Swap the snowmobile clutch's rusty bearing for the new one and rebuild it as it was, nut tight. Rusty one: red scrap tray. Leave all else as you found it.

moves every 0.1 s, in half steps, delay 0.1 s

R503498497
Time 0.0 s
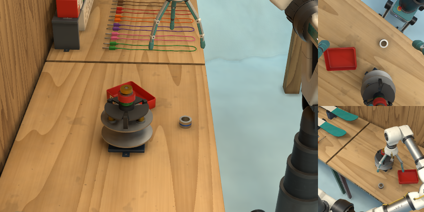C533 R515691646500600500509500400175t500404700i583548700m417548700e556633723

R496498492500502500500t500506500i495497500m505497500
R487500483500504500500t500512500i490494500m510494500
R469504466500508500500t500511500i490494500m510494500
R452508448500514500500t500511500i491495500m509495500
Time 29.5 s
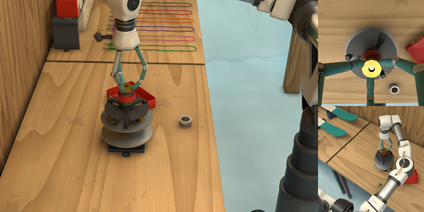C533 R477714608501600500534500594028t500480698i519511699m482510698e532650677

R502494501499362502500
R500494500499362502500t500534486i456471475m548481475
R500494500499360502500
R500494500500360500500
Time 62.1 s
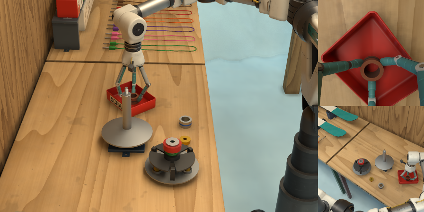C533 R479763669500600500416500554040t500476698i524514700m478515699e548675725

R503496499t500499500i501501500m499501500
R503484499t500499499m499500499
R503468499t500498500i501501500m498501500
R503444497t500493501i505503500m494502500
R509428492t500493501
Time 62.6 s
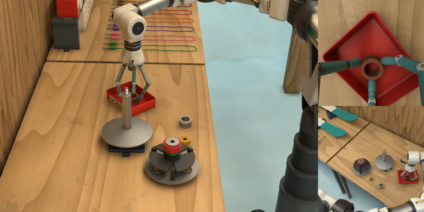C533 R480760669500600500416500554044t500473698i526515699m476516699e548673725

R523428480t500495501i503502500m496501500
R543440466
R568462447
R588480432t500499500
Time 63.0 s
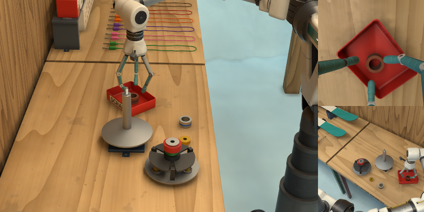C533 R484749666500600500416500554055t500466699i530517699m471517699e549669727

R601492424
R607498420m499500500e499494497
R608502418
R608506416
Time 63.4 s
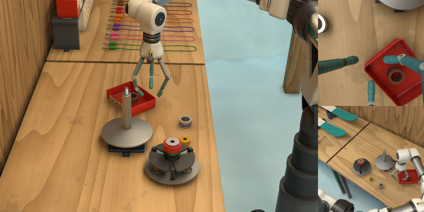C533 R500748654500600500416500554056t500465699i530517699m471517699e549668727

R608510418
R607516420
R596522429
R579528440
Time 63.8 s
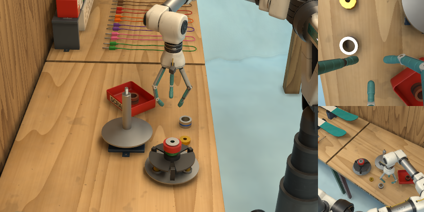C533 R518750640500600500416500554056t500465699i530517699m470517699e546669723

R553530461
R528530478
R514522490
hold
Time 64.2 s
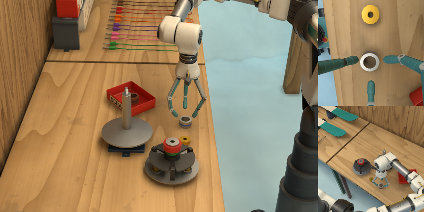C533 R527756634500600500416500554056t500465699i530517699m470517699e544672719

hold
hold
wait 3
R500498500
hold
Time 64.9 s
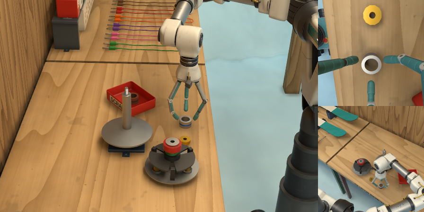C533 R527757633500600500416500553056t500465699i530517699m470517699e544672720

hold
hold
R501510498t500498500i502501500m498501500
R501522498e501506503
R503530499
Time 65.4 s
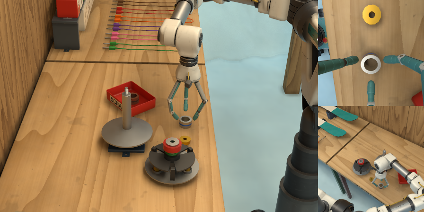C533 R526758634500600500416500554058t500464699i531518699m469518699e544672720

R503530497
R503520497
hold
hold
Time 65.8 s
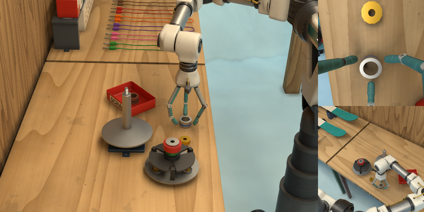C533 R527762634500600500416500554060t500464699i532518699m469518699e544674719

hold
Rt500502500i498499500m502499500
Rt500505500i496498500m504498500
Ri496498500
Rt500505500i496498500m504498500
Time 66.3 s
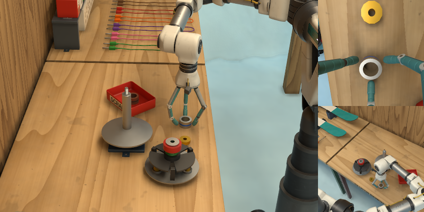C533 R526763634500600500416500554052t500468699i528517699m472517699e544674719

Rt500505500i496497500m503498500
Rt500504500i496497500m503498500
Rt500504500i496498500m503498500
Rt500505500i496498500m503498500
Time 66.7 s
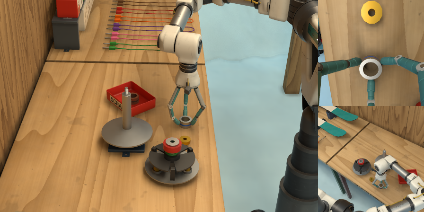C533 R526762634500600500416500554042t500473699i524513699m476514699e544674719

Rt500499500i496498500m503498500
Rt500501500i499499500m500499500
Rt500516495i482489493m518489494
Rt500531489i464479484m536480485
R503496499t500540483i452472474m548473475
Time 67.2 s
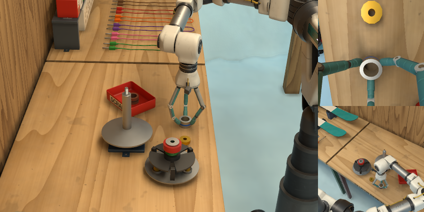C533 R526763634500600500416500554037t500476698i521513699m478513699e544674719

R503482499t500537485
R503466499i453471474m547472475
R501436498t500535486
R501410496
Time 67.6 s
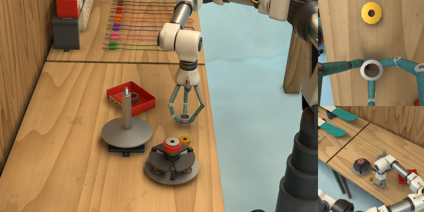C533 R526758634500600500416500553036t500478697i520514699m478514699e544672720

R496384494
R491370491e504440501
R483362488e501434492
R474362483
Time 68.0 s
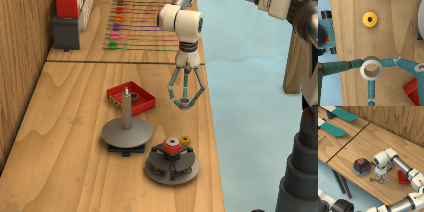C533 R525738633500600499416500554036t500478697i520514699m478514699e544662719

R463364477
R453372471
R438382465
R425394458m548472474
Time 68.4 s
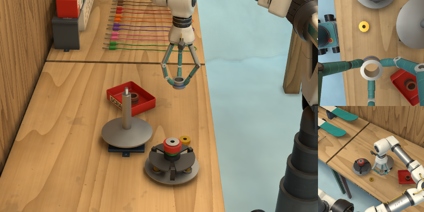C533 R517716629501600500416501554036t500478697i520514699m478514699e542653713

R411408451
R400424446
R391442440e472472406
R386458439e473478398
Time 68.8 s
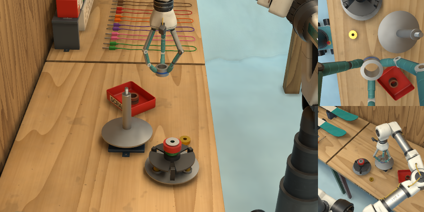C533 R500703620501600500416501554036t500478697i520514699m478514699e537647699

R386474439e475486392
R391488442e477494391
R410508453
R436524466
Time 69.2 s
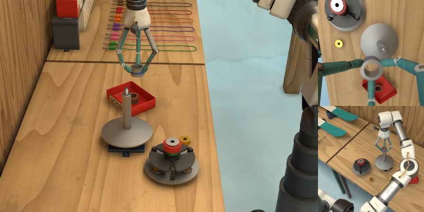C533 R481700610502600500416501554036t500478697i520514699m478514699e534645680

R465546480
R486562491t500534487m549473474
R497560497
R503548499
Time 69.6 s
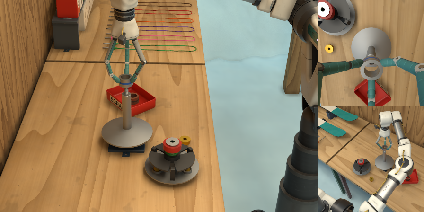C533 R476709608501600500415501553036t500478698i521513699m479514699e532650677

R503526499
hold
hold
Ri452472474
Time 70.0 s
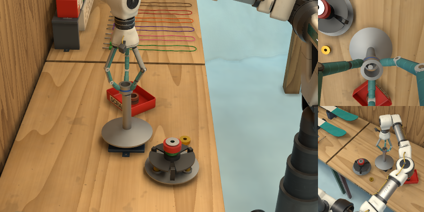C533 R476713608500600500416500554036t500478698i521514699m479514699e532651678

R503498497
hold
hold
hold
R505496497
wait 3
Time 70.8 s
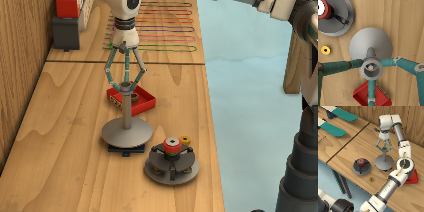C533 R477713608500600500416500554036t500478698i521514699m479514699e532651677

R503502497
R506508496
R506514496
R505518497t500534488i451473474
R503524499
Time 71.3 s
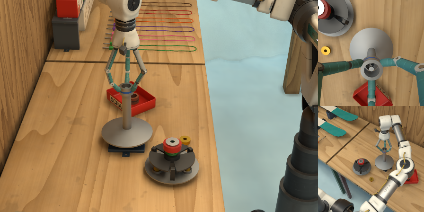C533 R477715607500600500416500554036t500478698i521514699m479514699e531652678

R503536499
R503554497
R503572497
R503584499
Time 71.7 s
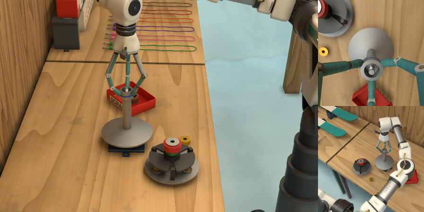C533 R477720607500600500416500554036t500478698i520514699m478514699e531656679

R503586499
R503588499
R503588499
R503584499
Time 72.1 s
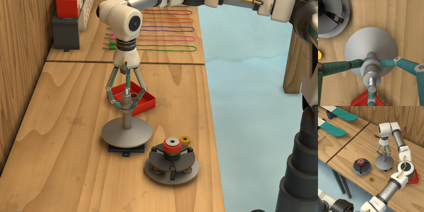C533 R477733607500600500416500554036t500478698i520514699m478514699e530662679

R503578499
R503566499
R503554499
R503546499
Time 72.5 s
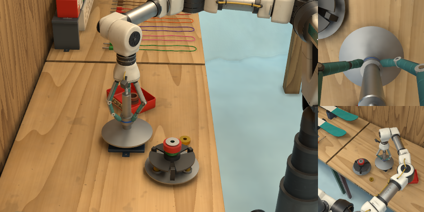C533 R477744607500600500416500554036t500478698i520514699m478514699e530668679

R503538499
R503528499t500533488i452471474m549474474
hold
hold
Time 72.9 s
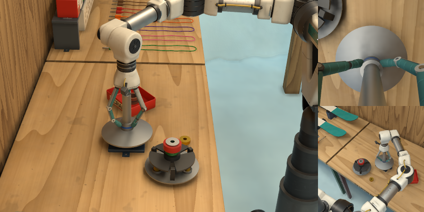C533 R477748607500600500416500554035t500478698i520514698m478514698e530669679

R503510499t500525492i463479483m538480483
R503502499t500509498i487493496m514493496
R503500499t500499500i500500501m500500501
R503498499t500499500i501500500m499500500
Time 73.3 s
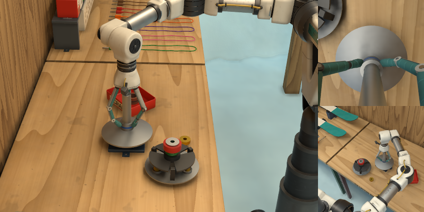C533 R477748607500600500416500554038t500476698i521515699m477514699e530669679

R503486499t500499500i501501500m499501500
R503472499t500499500i501501500m499501500
R503448497t500494500i505503500m496502500
R508432496t500486501i511505500m490505500
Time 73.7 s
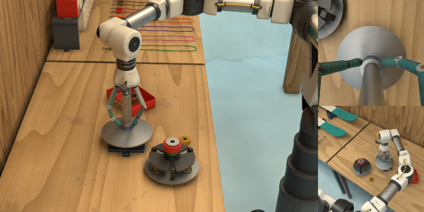C533 R477744607500600500416500554045t500473698i524516699m474516699e530667679

R518430483t500482501i515507500m486507500
R536440468t500482501i516507500m485508500
R557454443t500484500i515508500m485508500
R576466424t500484500i515508500m485508500
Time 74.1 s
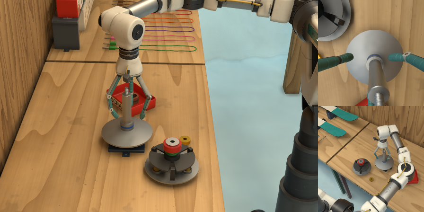C533 R481734603500600500416500554089t500449699i544526699m456526699e530662678

R591480412t500484500i515508500m485508500
R596488408t500484500i515508500m485509500e498486455
R597500406t500484500i514508500m485509500
R596508408t500484500i514508500m486508500
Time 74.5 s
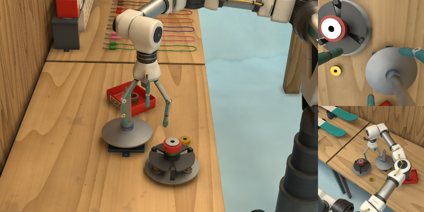C533 R496732588500600500416500554135t500426699i564537700m435537699e530659671

R592526413t500484500i514508500m486508500
R584542420t500484500i514508500m486508500
R563560439t500489500i510506500
R544568458
